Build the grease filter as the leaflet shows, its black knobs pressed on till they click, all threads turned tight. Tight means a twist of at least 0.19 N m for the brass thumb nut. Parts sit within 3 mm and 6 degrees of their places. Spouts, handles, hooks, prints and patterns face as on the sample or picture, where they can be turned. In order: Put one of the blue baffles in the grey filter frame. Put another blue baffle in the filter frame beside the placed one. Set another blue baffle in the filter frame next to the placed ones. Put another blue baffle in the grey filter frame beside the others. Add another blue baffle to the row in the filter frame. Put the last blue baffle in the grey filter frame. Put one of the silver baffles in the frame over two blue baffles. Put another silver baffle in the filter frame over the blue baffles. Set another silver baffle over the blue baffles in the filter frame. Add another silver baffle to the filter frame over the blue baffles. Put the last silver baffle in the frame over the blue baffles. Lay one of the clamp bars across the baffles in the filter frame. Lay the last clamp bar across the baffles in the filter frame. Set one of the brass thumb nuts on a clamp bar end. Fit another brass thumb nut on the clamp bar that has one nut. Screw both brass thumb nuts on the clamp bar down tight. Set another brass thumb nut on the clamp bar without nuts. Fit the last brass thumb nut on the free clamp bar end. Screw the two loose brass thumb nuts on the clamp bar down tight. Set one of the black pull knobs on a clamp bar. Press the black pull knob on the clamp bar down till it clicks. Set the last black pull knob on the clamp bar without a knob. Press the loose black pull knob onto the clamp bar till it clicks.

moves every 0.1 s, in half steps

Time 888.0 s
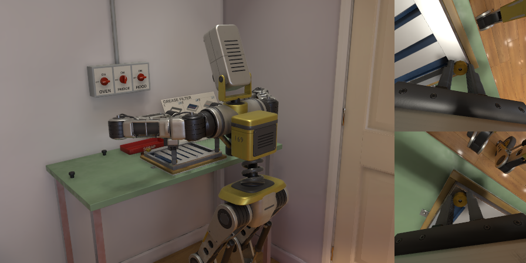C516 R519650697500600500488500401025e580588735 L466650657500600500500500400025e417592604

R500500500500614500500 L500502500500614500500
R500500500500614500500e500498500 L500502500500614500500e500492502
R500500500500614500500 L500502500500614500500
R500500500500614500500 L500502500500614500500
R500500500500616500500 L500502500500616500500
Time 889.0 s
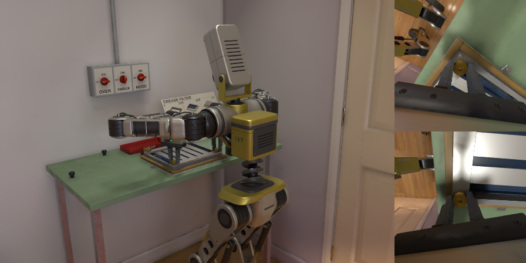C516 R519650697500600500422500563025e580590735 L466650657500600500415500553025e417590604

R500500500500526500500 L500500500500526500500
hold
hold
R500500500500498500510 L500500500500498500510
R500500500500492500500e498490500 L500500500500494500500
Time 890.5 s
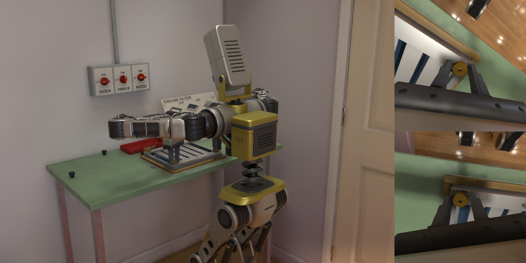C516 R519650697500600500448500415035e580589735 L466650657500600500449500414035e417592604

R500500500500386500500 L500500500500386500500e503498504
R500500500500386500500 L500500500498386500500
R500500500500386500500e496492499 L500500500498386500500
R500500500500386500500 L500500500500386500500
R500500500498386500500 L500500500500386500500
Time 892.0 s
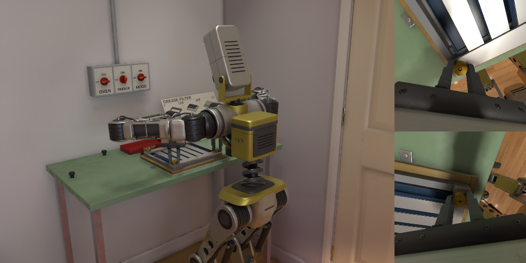C516 R519650697500600500584499446026e580588735 L466650657500600500599500484026e417594604

R500500500500610500500e500498500 L500500500500604500500e500488502
R500500500500614500500 L500500500500612500500
R500500500502614500500 L500500500500614500500
R500500500502614500500 L500500500500614500500
R500500500500614500500e498500498 L500500500500616500500
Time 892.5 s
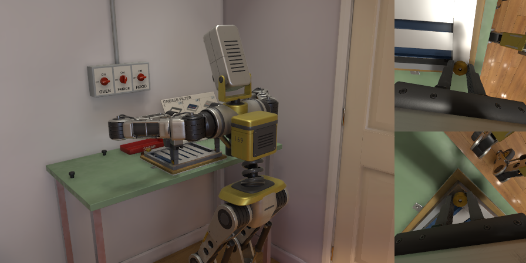C516 R519650697500600500498500400026e580588735 L466650657500600500539500408026e417592604

R500500500500614500500 L500500500500616500500
R500500500500604500500 L500500500500614500500
R502500500500566498500 L502500500500604500500
R500500500500526500504 L502500500500584500500e500494502
L500500500500548500500
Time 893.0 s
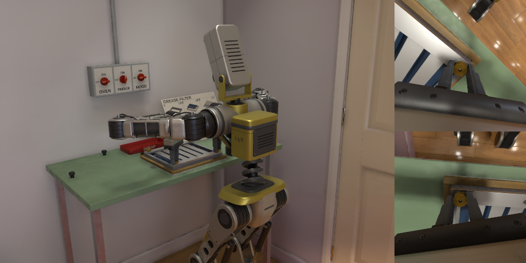C516 R519650697500600500443500418025e580589735 L467650657500600500459500409025e417592604

L498500500500520500500
L498500500500508500504
hold
R500500502500504500500
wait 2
R500500502500534500500 L498500500500534502500
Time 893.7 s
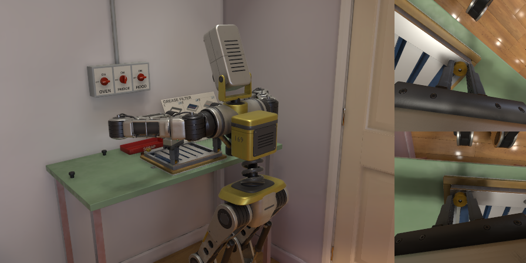C516 R519650697500600500441500419025e580589735 L467650657500600500451500413025e417591604

R498500502500560500500 L498500500500560502500
R498500502500550500500 L498500500500550500500
hold
hold
L502500500500504500504
hold
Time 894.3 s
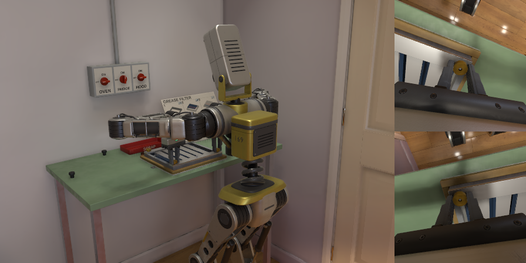C516 R519650698500600500423500437026e580589735 L466650657500600500431500428026e417591604

hold
R500500500500504500512 L502500500500504500511
hold
hold
hold
R500496500 L498496500
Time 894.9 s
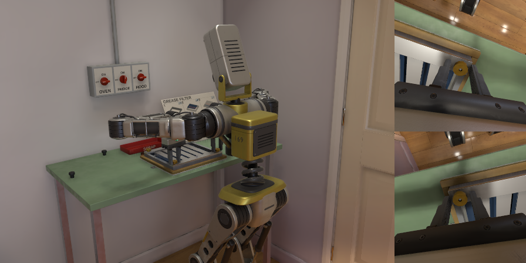C516 R519650698500600500421500438038e580589735 L466650657500600500429500429037e417591604

R502478500 L500478500
R506460501 L494460503
R532456516 L464462519505500503500
R563464530500500500540e587480486 L429474540509500509514
R586472541500500500540e616488474 L408488553512500513500e499486476
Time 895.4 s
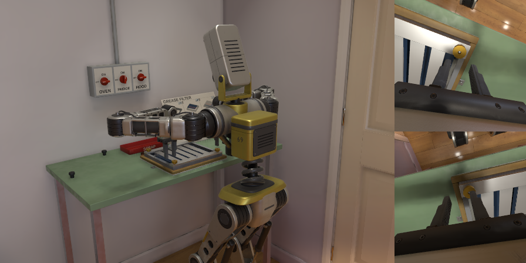C516 R523642700500600500421500438038e590585734 L461643659498600502429500429037e416588602

R595476544500500498533e626496461 L401496556512500513500
R597480543 L395498557512500513500
R595480544 L395500559514500512500
R595480546 L397500558514500514500
R595480546 L397500558514500514500
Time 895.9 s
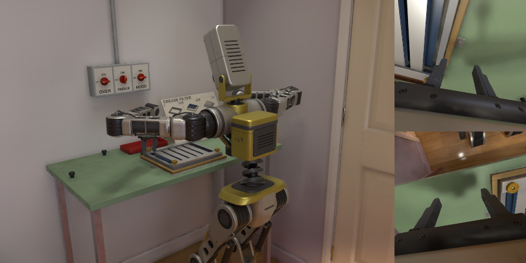C516 R548636711500600500421500438079e622587719 L434642674487598513429500429051e416587600

R597484545 L397500558514502514500
R595486544 L397500558514502514500
R582490539 L397498558514500514500e503502524
R565496532e535516445 L397498560514500512500e508502529
R537500519 L397500560514500512500e507504535
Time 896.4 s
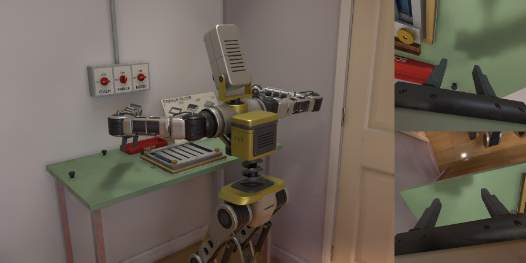C516 R573632723500600499421500438079e640591699 L404641691475593526429500430051e417588605

R513500506 L399502560514500514500e510506541
L399508558514502514500
L403516556514502512500
L418526547512500511500
L439530539509500509500
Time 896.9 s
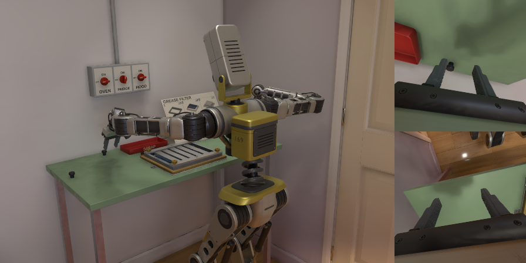C516 R575632724501600500421500438079e640591698 L378645705465587536428500430051e421592617

L467520523
L489508510
L501502504502500502500
hold
hold
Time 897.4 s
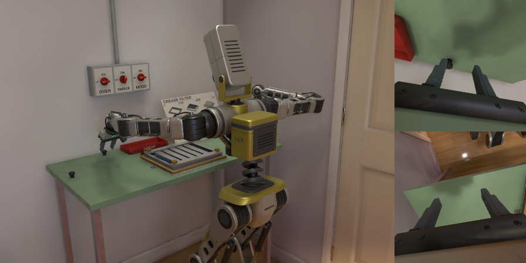C516 R575633724501600500421500438079e640591698 L374647708463585538428500431051e422595621

hold
hold
L500500502
hold
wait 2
B502500500
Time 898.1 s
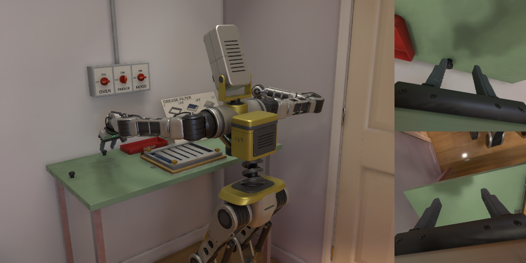C516 R575632724501600500421500438079e640591698 L374647708463585538428500430051e422595621

B510500500
B525500500
B538500500
R497502505500500500500 B543500501
B536500501
